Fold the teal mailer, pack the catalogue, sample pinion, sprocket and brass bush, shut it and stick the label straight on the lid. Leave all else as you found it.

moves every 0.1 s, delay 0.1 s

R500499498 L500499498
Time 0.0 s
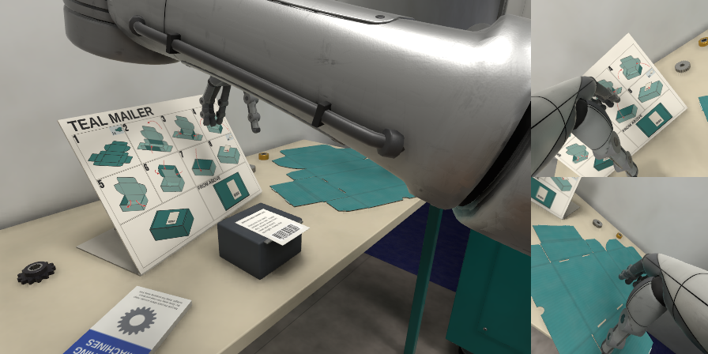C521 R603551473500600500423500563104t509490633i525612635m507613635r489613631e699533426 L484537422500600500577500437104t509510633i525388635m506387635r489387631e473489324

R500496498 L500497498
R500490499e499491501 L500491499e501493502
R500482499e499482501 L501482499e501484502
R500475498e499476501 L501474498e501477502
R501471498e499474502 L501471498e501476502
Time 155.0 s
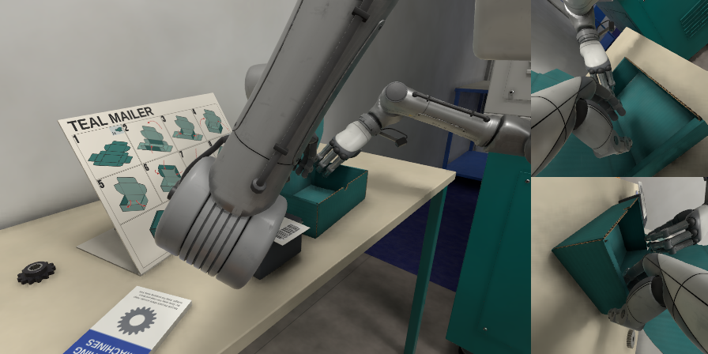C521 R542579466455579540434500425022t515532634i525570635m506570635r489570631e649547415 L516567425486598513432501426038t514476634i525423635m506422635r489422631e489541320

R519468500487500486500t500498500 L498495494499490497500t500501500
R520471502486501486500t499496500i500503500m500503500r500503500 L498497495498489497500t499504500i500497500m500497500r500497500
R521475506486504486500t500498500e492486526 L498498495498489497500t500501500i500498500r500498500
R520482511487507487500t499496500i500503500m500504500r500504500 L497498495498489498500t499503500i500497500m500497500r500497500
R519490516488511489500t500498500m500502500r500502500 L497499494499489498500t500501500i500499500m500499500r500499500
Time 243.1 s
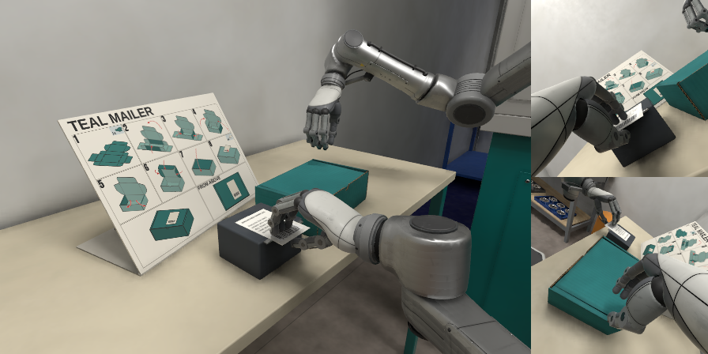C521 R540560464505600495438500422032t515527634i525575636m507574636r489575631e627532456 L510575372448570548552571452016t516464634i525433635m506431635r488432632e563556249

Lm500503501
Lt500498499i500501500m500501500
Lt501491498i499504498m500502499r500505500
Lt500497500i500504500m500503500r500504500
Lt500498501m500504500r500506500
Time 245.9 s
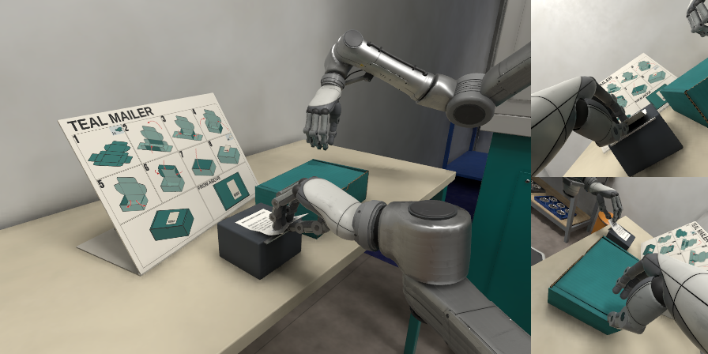C521 R540560464505600495438500422032t515527634i525575636m507574636r489575631e627532456 L509568372448571548552571452000t518454632i524441634m506440634r488442630e561555249

L499457502498500498500t499494498e475495508
L500455507498500498500t499494498m500503499e472496516
L503459519498499498500t498493497i499506498e473502533
R501499500 L508469533497499498500t498493497e477509551
L512482545497498498500t498493498m500503499e486514564
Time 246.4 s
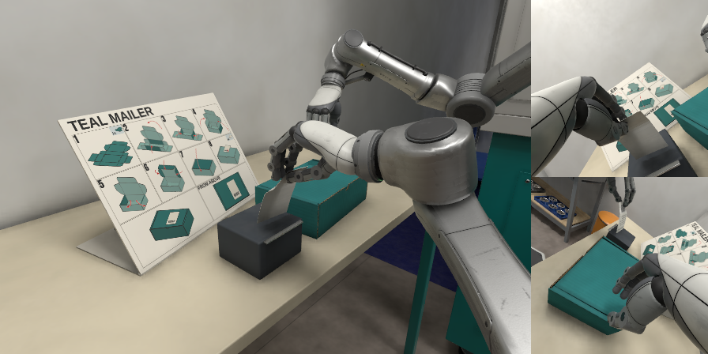C521 R540560464505600496438500422032t515527634i525575636m507574636r489575631e627532456 L510548378451574546555567450000t518453632i524442634m506440634r488443630e549554255

L514492552498498498500t498493498e494513568
L515497555498498498500t498493498e500510568
L515498554498498498500t498492497m500504499e502506566
L515499553498499497500t498492497e504502563
L515499553499499497500t498492497i499506498e503498561
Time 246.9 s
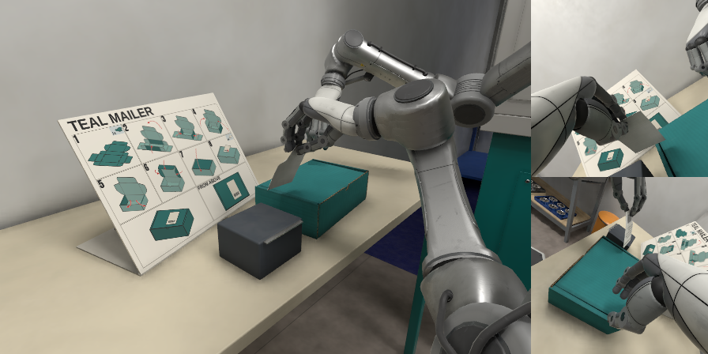C521 R540560464505600496438500422032t515527634i525575636m507574636r489575631e627532456 L516545405452578541559563449000t518454633i524442635m506440635r488443630e546559289

L515499553499499498500t497492497m500504498e492489558
L514499553498498498500t497492497i499507498e492485557
L513499553498498498500t497492497e500484556
L513499549499499498500t497492497e508486551
L509498531500500498500t497492497
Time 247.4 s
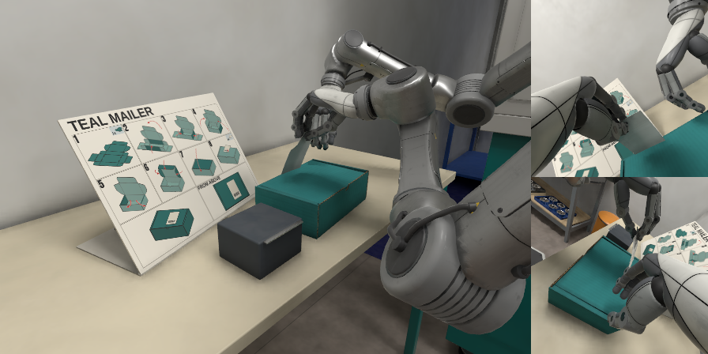C521 R540560464505600495438500422032t515527634i525575636m507574636r489575631e627533456 L523546433454581536563558449000t518454633i524442635m506441635r488443630e546555319

L504498510500500499500t497491497
L500499498t497491497
Lt497491497
R500499498 L500501497t497491496
R499501497 L500507496t496491496
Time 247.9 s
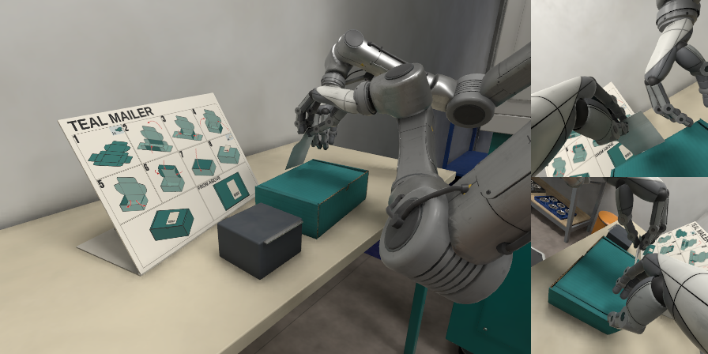C521 R540560464505600496438500422032t515527634i525575636m507574636r489575631e627533456 L525545438455582536564557449000t518454633i524442635m506441635r488443630e548553327

R497502494 L501514493t496491496
R496503492 L503517491t496491497
R495503491 L506517491t496491497
R496503492 L509517491t496491497
R496503492 L511516491t496490496
